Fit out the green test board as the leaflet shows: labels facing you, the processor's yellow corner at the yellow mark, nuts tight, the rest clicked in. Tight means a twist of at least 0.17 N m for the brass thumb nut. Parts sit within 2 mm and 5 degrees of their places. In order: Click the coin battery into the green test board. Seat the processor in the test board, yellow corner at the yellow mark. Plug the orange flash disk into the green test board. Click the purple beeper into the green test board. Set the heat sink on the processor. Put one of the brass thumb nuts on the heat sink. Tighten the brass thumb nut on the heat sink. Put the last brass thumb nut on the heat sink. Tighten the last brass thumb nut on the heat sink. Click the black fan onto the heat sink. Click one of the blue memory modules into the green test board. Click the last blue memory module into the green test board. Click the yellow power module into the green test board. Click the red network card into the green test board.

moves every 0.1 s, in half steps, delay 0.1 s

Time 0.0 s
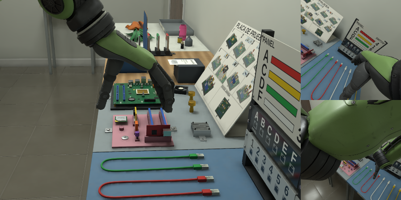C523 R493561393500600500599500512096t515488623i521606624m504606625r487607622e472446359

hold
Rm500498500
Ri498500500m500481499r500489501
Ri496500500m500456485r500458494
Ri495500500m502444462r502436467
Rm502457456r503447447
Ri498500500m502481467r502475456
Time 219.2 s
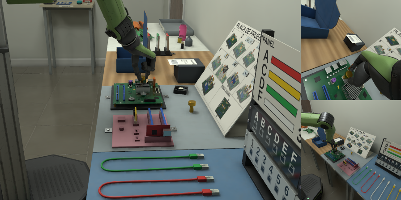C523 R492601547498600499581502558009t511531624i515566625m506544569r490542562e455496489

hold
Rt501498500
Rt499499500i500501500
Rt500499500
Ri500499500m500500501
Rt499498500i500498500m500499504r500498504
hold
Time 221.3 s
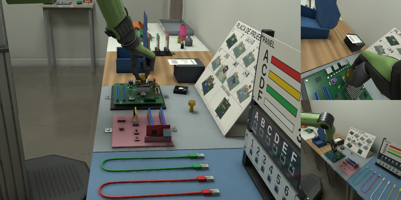C523 R492601547498600499581502558009t515531624i516565625m507544568r490540560e455496489

hold
Rm500500497r500501498
hold
hold
Rm500501499r500501499
hold
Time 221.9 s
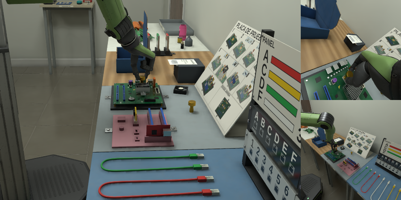C523 R492601548498600499581502558009t515531624i515565625m507545563r490542557e455496489

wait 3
Rt501511497i501489497m500500501r500500501
Rt500499500i500501500m500500502
Rt500495500i501505500m500500503r500499502
Rt496496500i505504500r500499503
Rt490500500i510500500m500500502
Rt485505500i513495500m500500502r500500502
Rt487507500i512493500
Rt495509500i505492500m500500502r500500501
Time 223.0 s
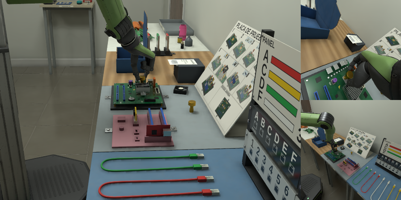C523 R492601548498600499581502558011t503530624i527566626m507545567r490541560e455496489

Rt504511499i497489498r500500501
Rt511514498i493486496
Rt513509499i494490497m500500501r500500501
hold
Ri494491496
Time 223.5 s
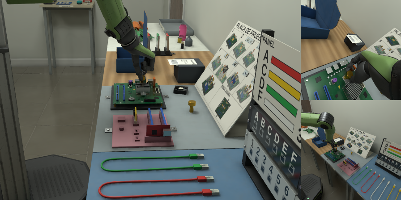C523 R492601548498600499581502558001t503537624i528560626m507545569r490541561e455496489

Rt512508498r500500501
Rt513509497i493491496
Rt515509496i493490496
Rt516510496i493490496
Ri494489496m500500501
Rt514513496
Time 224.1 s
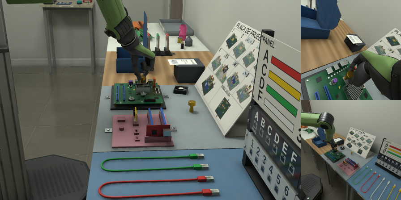C523 R492601548498600499581502558008t509532624i519564626m507545569r490541562e455496489

Rt507499500i496501500
Rt506497500i497503500
Rt505495500i498505500
Rt500497500i502504500
Rt492499500i508501500
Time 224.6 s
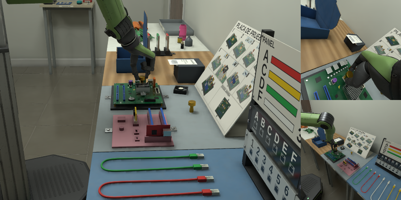C523 R492601547498600499581502558015t517527624i515569626m507545570r490541562e455496489

Rt485504500i513497500
Rt484507500i514493500
Rt491508500i509492500
Rt500510499i501490498
Rt508513499i494487497
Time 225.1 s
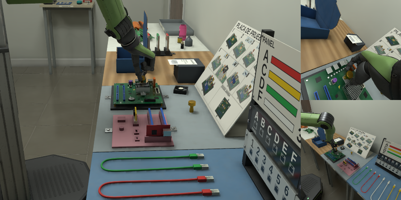C523 R492601548498600499581502558003t500535624i531561626m507545570r490541562e455496489

Rt511514498i493486496
Rt511508499i494491497
Rt512508499
Rt513508498i494491496
Rt513509497i494491496
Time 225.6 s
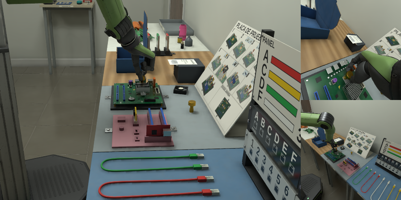C523 R492601548498600499581502558001t503536624i527560626m507545570r490541562e455496489

Rt514509497i493491496
Rt515510496i493490495
Rt515511496i494489496
Rt515513496i496488496
hold
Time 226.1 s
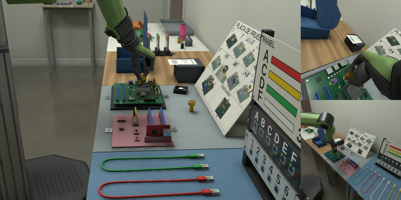C523 R492601548498600499581502558007t508532624i518564626m507545570r490541562e455496489

Rt509510497i498490497
Rt507501499i498498499
Rt508494500i498505500
Rt507495501
hold
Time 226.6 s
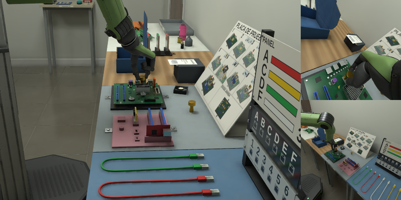C523 R492601548498600499581502558014t516528624i515568626m507545570r490541562e455496489

Rt499498500i500502500
Ri501501500
Rt501500500i500499500
Rt500499500i500499500m500500502r500500501
Rt499499500m499499504r500499504
hold
Rt499497500i500502500
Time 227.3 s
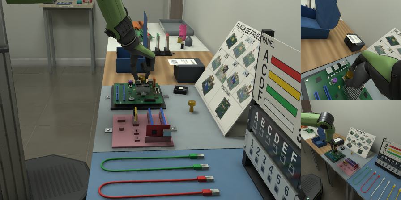C523 R492601548498600499581502558016t515525624i515569626m506544573r490541565e455496489

Rm500500501
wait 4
R500498500
R500486500e498488498
R500472500e498474498
R500466500e500468498
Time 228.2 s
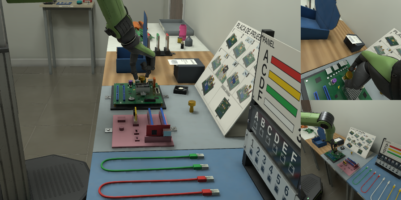C523 R492598548498600499581502558020t515523624i515571626m506544574r490540566e455493489

R498474500e500476500
hold
hold
hold
hold
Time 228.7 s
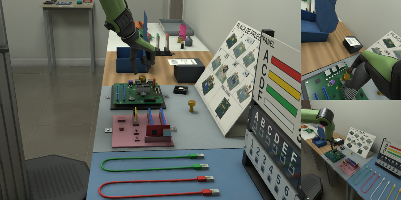C523 R492595547498600499581502558020t515523624i515571626m506544574r490540566e455490489

hold
R522502485500504500500t500498500i500502500
R546504466500508500500
R572506446500510500500
R582502433500512500500
R587494426500514500500
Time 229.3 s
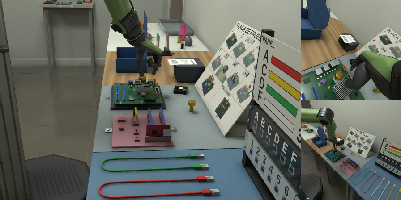C523 R502596540498600499584502554022t515521624i515573626m506544574r490540566e457489491

R587484424500516498500
R585476424500516498500
R583470424500514498500
R579464425500514498500
R573458428500514498500
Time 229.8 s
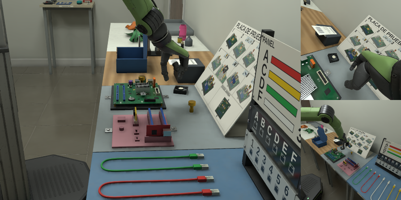C523 R524591520499600500591501542022t515521624i515573626m506544574r490540566e460485494

R561458441500512498500
R545466456500508498500
R523480477500506498500
hold
hold
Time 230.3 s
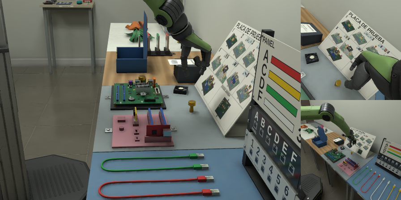C523 R536583508500600501594500535022t515521624i515573626m506544574r490540566e462484496

hold
hold
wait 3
R500504500
R500516500e500516500
R500532500e500532500
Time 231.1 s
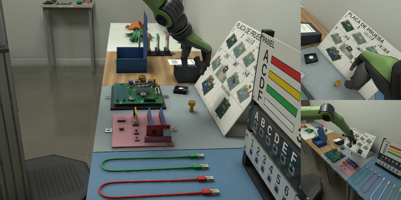C523 R536584508500600500594500535022t515521624i515573626m506544574r490540566e462485496

R500548500e502542502
R502558500e504548503
R502558500e504548503
R502552502e502546502
R502550502e500546500
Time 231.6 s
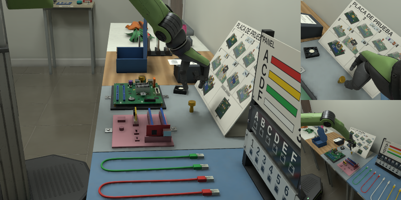C523 R535597508500600499594500534022t515521624i515573626m506544574r490540566e462497496

R502546502e500546498
R504534499e497542496
hold
hold
hold
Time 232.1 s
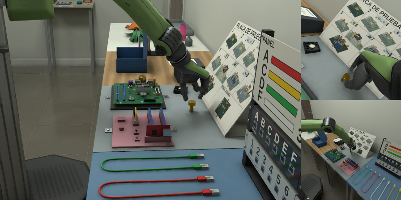C523 R536604508500600500594500535022t515521624i515573626m506544574r490540566e462505496

hold
hold
hold
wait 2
R496500501500498500500
R496502501
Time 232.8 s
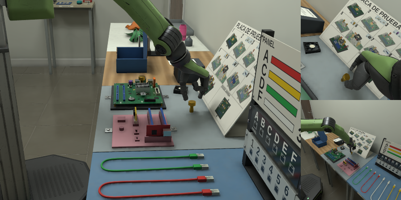C523 R536604508500600500594500535022t515521624i515573626m506544574r490540566e462505496

R496502501500498500500
hold
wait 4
R500502500
R500506500
R500508500
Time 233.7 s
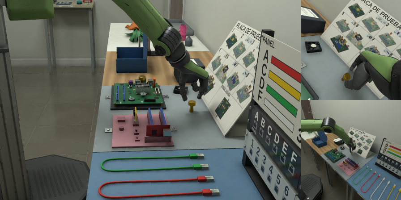C523 R535604508500600500593500536022t515521624i515573626m506544574r490540566e461506495

R500508500
R500508502
R500508502
R500510500
R500508500
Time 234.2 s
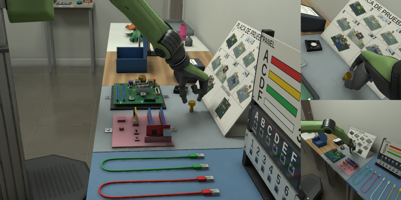C523 R535607508500600500593500536022t515521624i515573626m506544574r490540566e461508495

R500508500
R500506502
R500506500
R500504500
hold
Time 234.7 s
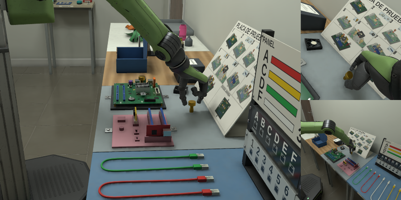C523 R535608508500600500593500536022t515521624i515573626m506544574r490540566e461510495

hold
Rt500503500i500496500
Rt500505500i500494500
hold
Rt500504500i500494499
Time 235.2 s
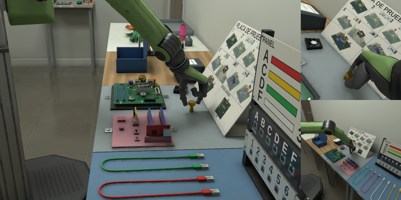C523 R535609508500600500593500536016t515525624i516568626m506544574r490540566e461510495

Rt500504500i500494499
Ri500495500
Rt500504500i500496500
Rt500503499i500498499
Rt501507498i501493497m500500497r500500498
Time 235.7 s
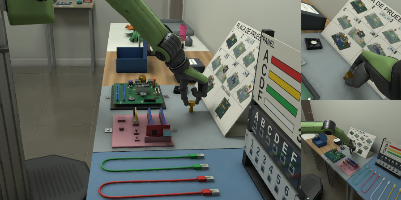C523 R535609508500600500593500536011t515528624i515564626m506544574r490540566e461510495

Rt501512497i502488496r500500497
Rm500500497
Rt501512497m500500497r500500497
Rt501510498i501491498m500500497r500500497
Rt500506499i500495499m500500497
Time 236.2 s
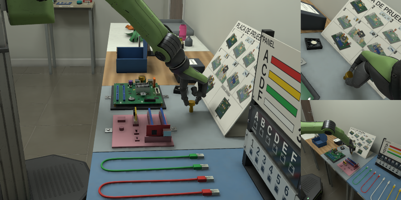C523 R535609508500600500593500536010t515529624i516563625m506544570r490540562e461510495

Rt500504499i500496499m500500497r500500497
Rm500500497
R500494500r500501498
R500482500e500484500
R500468500e500468500
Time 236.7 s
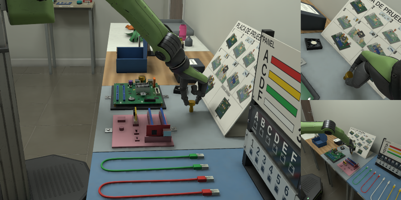C523 R535607508500600500593500536011t515528624i515564625m506544566r490541559e461509495

R498454502e498460498
R498444502e498454498
R498440500e498452498
R498444500e498452498
R496446501e498454498
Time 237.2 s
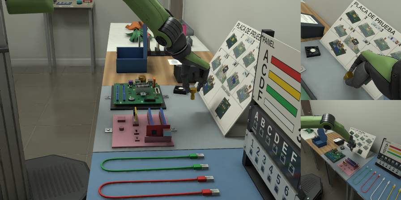C523 R536594508500600501593499536011t515528624i515564625m506544566r490541558e461497495

R496448501e500454500
R496448501e500454500
R496448501e500454500
R496448501e500454500
R496448501e500454500
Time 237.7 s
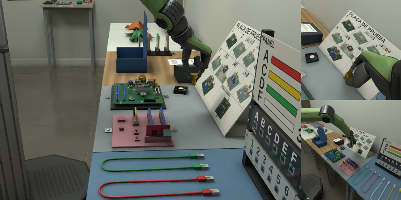C523 R536582508500600502593499536011t515528624i515564625m506544566r490541558e461484495

R496448501e500454500
R496450501e500454500
R496458501e502454502
R496472501e502464502
hold
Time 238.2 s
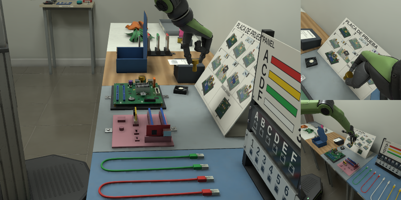C523 R535571508500600500593500536011t515528624i515564625m506544566r490541558e461472495

hold
hold
hold
R500498502
R496500503
R483512506500496500500
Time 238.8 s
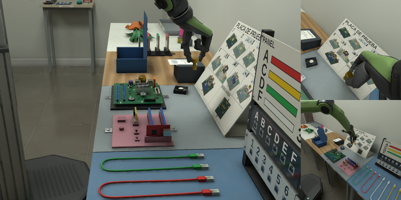C523 R535571508500600500593500536011t515528624i515564625m506544566r490541558e461472495

R465528511498494502500
R446544515498490502500
R432552521498488502500
R425554528500488502500
R424550532501486504500
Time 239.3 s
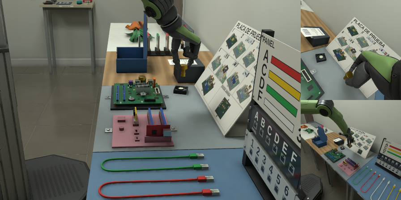C523 R523581512499600499590501543011t515528624i515564625m506544566r490541558e456477490

R424546536501486504500
R422542539500486502500
R421536543500486500500
R423530544502486500500
R435522541502488500500
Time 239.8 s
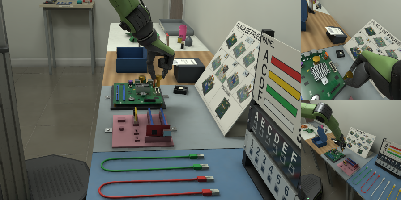C523 R503592522497600499584503553011t515528624i515564625m506544566r490541558e447485484

R452514531502490500500
R474508518
R489502508
R498500502
hold
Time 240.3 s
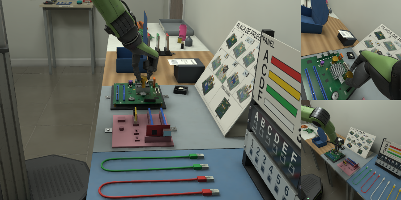C523 R494594527498600500581502558011t515528624i515564625m506544566r490541558e444488482

hold
R500506500e504506501
R500516500e504514501
R502520502e502518502
R502512502
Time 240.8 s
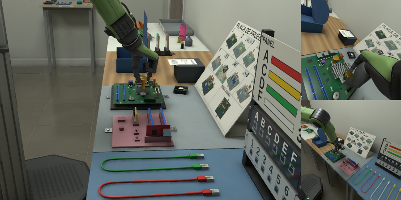C523 R494597527497600500581502558011t515528624i515564625m506544566r490541558e444490482

hold
hold
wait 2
R500500500
hold
hold
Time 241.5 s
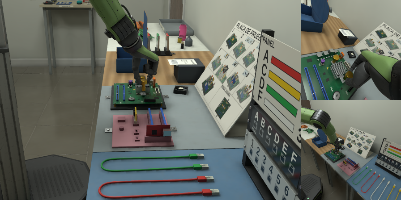C523 R495597527498600500581502558011t515528624i515564625m506544566r490541558e444491482

R500500500500500502500
R500500498
hold
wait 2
R500502500
R500508500e504506501
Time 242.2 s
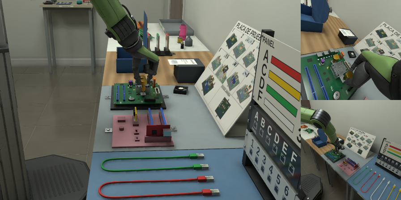C523 R495598527497600500581503558011t515528624i515564625m506544566r490541558e445491482

R500512500e504510501
R500510500e502508502
R500504500500500500500
hold
hold
hold
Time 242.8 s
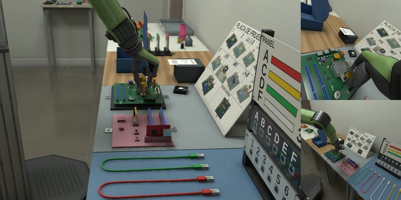C523 R495600527496600500581503558011t515528624i515564625m506544566r490541558e445492483

hold
hold
R500502502
R500504502
R500506500
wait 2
Rt500506499i501494499
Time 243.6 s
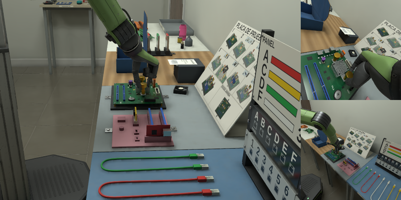C523 R495600527496600500581503558011t515528624i516563625m506544566r490541559e445493483

Rt500505499i501496499
hold
Rt501510497i501490497m500500501r500500501
Rt500498500i500502500m500500502r500500502
Rt499495500i500505500m500500503r500499503
Rt495496500i505504500m500500503
Rt489500500i511500500m500500503r500500502
Rt485505500i514495500r500500502
Rt487507500i512493500m500500502
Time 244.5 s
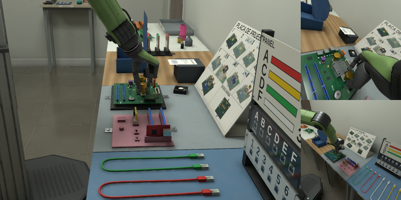C523 R495600527496600500581503558014t505525624i526565625m506544570r490541562e445493483

Rt495509500i504491499r500500502
R500500502t505512500i496489498
Rt511514499i492486496m500500501
Rt512508499i493490497
hold
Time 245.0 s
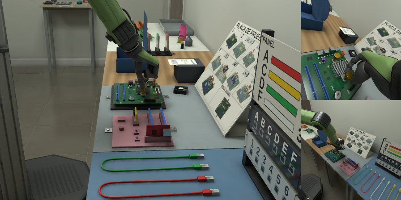C523 R495600527496600500581503558000t502535624i528556625m506544572r490541564e445493483

Rt512507499m500500501r500500501
Rt512508498i495491496
Rt513509497i494491495
Rt513510496i493491495
Rt513511496i493490495
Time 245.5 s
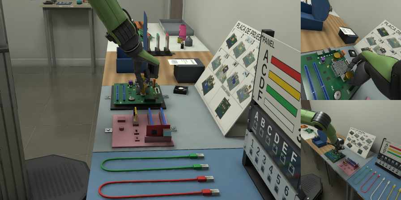C523 R495601527497600500581503558007t507530624i523560625m506544573r490541565e445493483

Rt512513496i495488496
Ri497488496
Rt504499500i497502501
Rt503497499i498504500
Rt502495499i499506500
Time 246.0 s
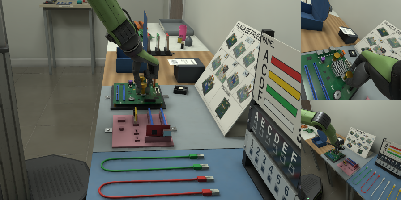C523 R495601527497600500581503558012t515526625i515564626m506544573r490541565e445493482

Rt498497500i502504500
Rt491499500i509501500
Rt485504500i514496500
Rt484508500i514493500
Rt491509500i508492499
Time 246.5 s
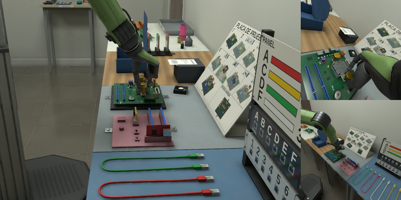C523 R495601527496600500581503558012t503527624i528564625m506544573r490541565e445493483

Rt501511500i500490499
Rt509513499i494487497
Rt511513498i492487496
Rt511507499i494491496
Rt511507499i494491496
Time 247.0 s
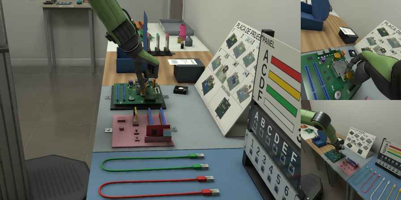C523 R495601527496600500581503558001t502535624i528557625m506544573r490541565e445493483

Rt512507498i494491496
Rt513509498i494491496
Rt513510497i493491496
Rt513511496i494490495
Rt512513495i494489495
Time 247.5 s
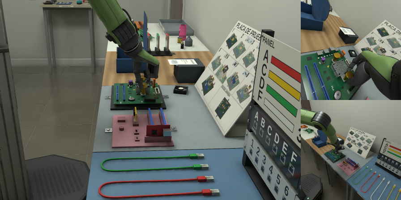C523 R495600527496600500581503558008t509529625i521561625m506544573r490541565e445493483

Rt511514495
Ri499487496
Rt503498500i499503501
R498498502t501495500i499506501
Rt500495500i500506500
